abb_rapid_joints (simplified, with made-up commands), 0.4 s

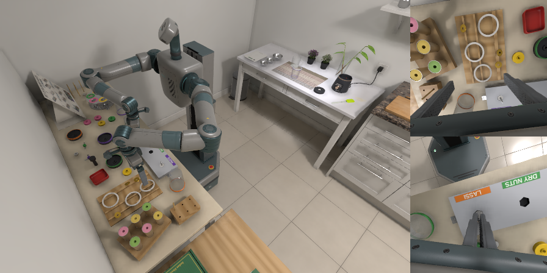R joints 91 8 -97 117 -93 83 135, 423 64 52, 0 0 -100, 43 90 0, 6. L joints 104 61 -95 101 -82 95 -139, 581 405 178, 0 0 -100, 0 -100 0, 128. Torso joints 684. Base. Camera 705 1057 1048, -44 -53 -72, -77 64 0
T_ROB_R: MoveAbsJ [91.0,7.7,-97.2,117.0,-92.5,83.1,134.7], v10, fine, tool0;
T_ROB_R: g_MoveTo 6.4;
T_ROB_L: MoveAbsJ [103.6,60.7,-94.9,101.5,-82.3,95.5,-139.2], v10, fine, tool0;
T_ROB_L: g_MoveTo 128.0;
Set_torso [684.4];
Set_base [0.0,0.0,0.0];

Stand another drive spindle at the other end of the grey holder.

T_ROB_R: MoveAbsJ [90.3,7.6,-97.9,116.9,-93.5,82.8,134.7], v20, fine, tool0;
T_ROB_R: g_MoveTo 0.4;
Set_base [-0.1,0.0,0.0];
